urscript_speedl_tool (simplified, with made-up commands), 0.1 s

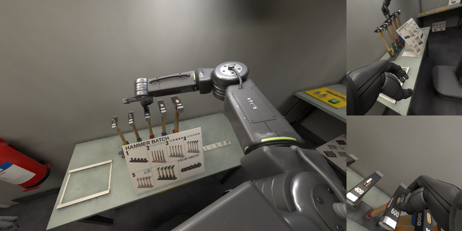R -145 409 469, 0 100 0, -23 0 97, 4, tips 12 27 104, 13 50 105, 5 38 53, -9 36 47, -19 36 43. L -522 526 -10, 31 92 -23, -50 -4 -86, 23, tips 13 -21 105, 20 -58 105, 5 -57 105, -8 -34 55, -18 -33 49. Base. Head -25 44. Camera 761, 0 70 72, 100 0 0

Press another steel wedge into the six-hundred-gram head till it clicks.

right: speedl(in_tool([-0.002, 0.004, -0.023, 0.00, 0.00, 0.00]), a=5)
right: rq_move(237)
right: set_thumb([0.000, -0.010, 0.000])
right: set_index([0.000, 0.017, 0.001])
right: set_middle([0.000, 0.000, 0.000])
right: set_ring([0.000, 0.000, 0.000])
right: set_little([0.000, 0.000, 0.000])
left: speedl(in_tool([0.000, 0.000, 0.000, 0.00, 0.00, 0.00]), a=5)
left: rq_move(181)
left: set_thumb([0.000, 0.000, 0.000])
left: set_index([0.000, 0.000, 0.000])
left: set_middle([0.000, 0.000, 0.000])
left: set_ring([0.000, 0.000, 0.000])
left: set_little([0.000, 0.000, 0.000])
set_base([0.000, 0.000, 0.00])
set_head([0.00, 0.00])
